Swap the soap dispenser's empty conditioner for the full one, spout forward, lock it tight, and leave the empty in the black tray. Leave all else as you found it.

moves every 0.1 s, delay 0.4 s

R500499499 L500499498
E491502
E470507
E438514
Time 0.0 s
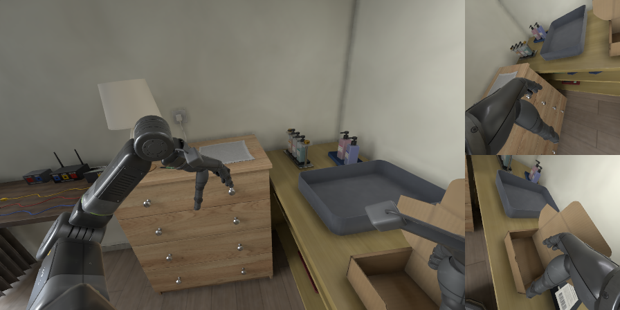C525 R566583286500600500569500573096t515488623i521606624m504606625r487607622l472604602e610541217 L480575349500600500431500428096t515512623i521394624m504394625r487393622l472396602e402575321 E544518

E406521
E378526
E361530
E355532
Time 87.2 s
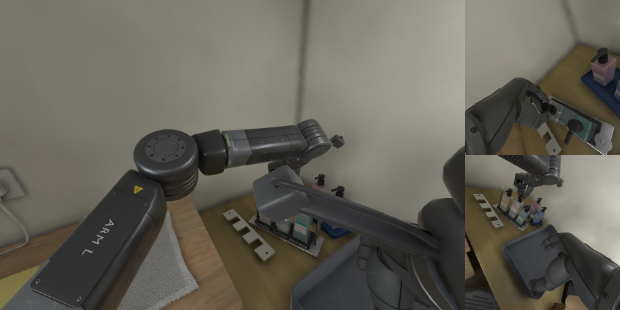C524 R536561280499600501553500585075t515502625i524591625m506591626r490540566l479539560e599511236 L538584372500600500528500404013t515470624i524440626m506444625r491460558l479460553e471533317 E525514

L499454498i498507498r500499499l500499499
L500459498
L499469499
L499479499
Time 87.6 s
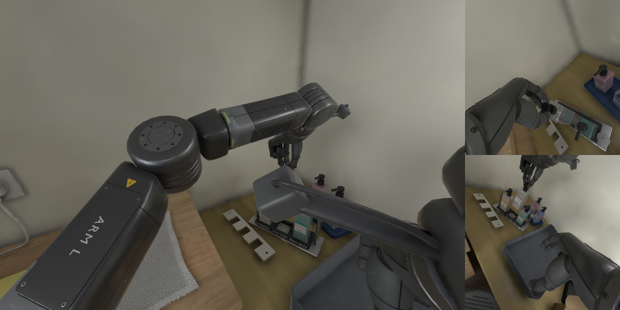C524 R536561280499600501553500585075t515502625i524591625m506591626r490540566l479539560e599511236 L538565372500600500528500404013t515470624i524440626m506444625r490459557l479459552e474527313 E525514

R499499499 L499489500
hold
hold
hold
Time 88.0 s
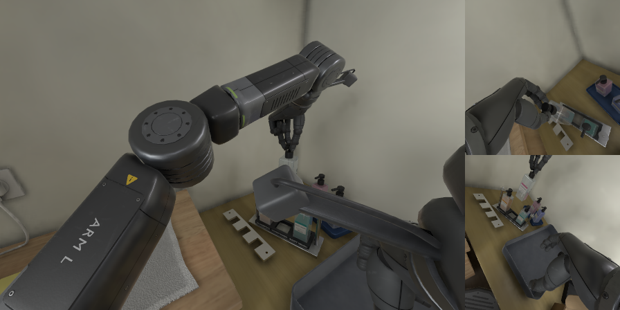C524 R536561280499600501553500585075t515502625i524591625m506591626r490540566l479539560e599511236 L538547372500600500528500404013t515470624i523440626m506444625r490458556l478458551e481521306 E525514

hold
B500500499
B500500493
B500500483
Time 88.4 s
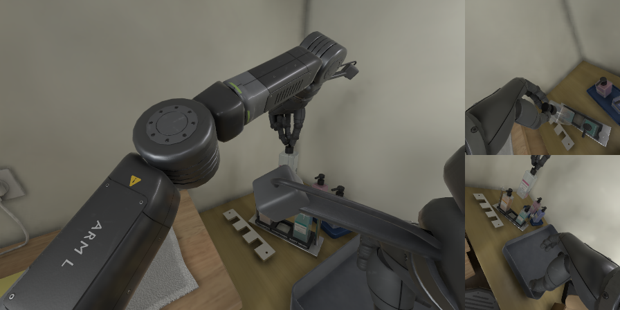C524 R536561279499600501553500585075t515502625i524591625m506591626r490540566l479539560e599511236 L538546372500600500528500404013t515470624i523440626m506444625r490458556l478458551e482521306 E525514

Lt500488497i499508497m500505498r500499500 B500500470
B500499458
B500499448
B500499440
B500499433
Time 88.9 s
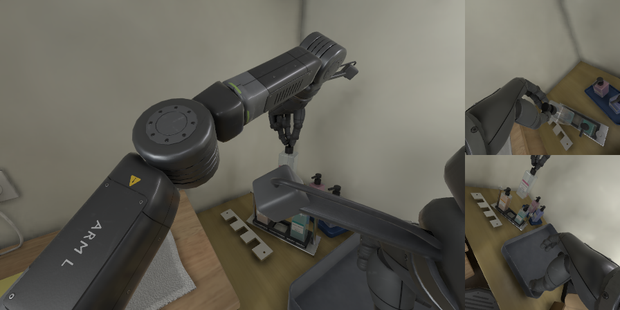C524 R536561279499600501553500585075t515502625i524591625m506591626r490540566l479539560e599511236 L538546372500600500528500404013t515470624i523440626m506444625r490458556l478458551e482521306 E525514

B500499428
B500500425
B501500424
B501499425
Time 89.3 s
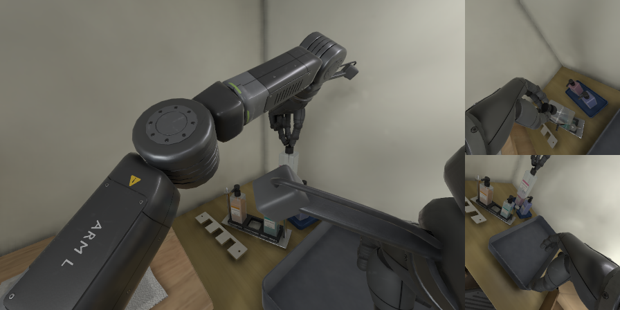C524 R536561279499600501553500585075t515502625i524591625m506591626r490540566l479539560e599511236 L538546372500600500528500404013t515471624i524441625m506444626r490457556l478458551e482521306 E525514

B500499429
B500499435
B500499442
B500499451
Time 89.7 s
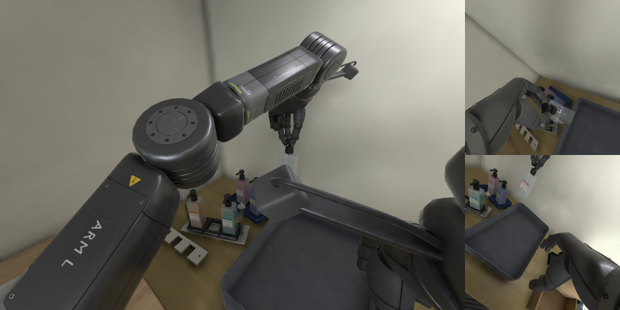C524 R536561279499600501553500585075t515502625i524591625m506591626r490540566l479539560e600511233 L538545372500600500528500404013t515471624i524441625m506444626r490457556l478458551e485521306 E525514

B500500462
B500500473
B500500487
hold
